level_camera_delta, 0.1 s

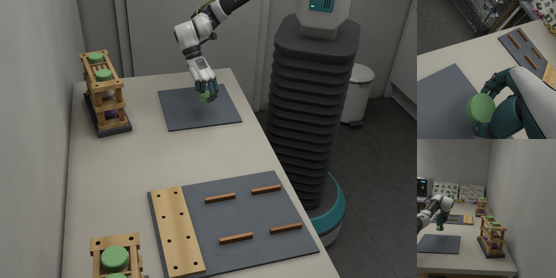R 1 818 1315, 0 100 0, 57 0 -82, 45, tips 15 14 124, 23 74 125, 6 74 125, -10 41 57, -21 41 52. Base. Camera 912, 1 61 79, 100 -1 0

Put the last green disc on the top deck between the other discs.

R454475486500521500485t501518497i499493498m500490497r500501499l500500500 B500500500
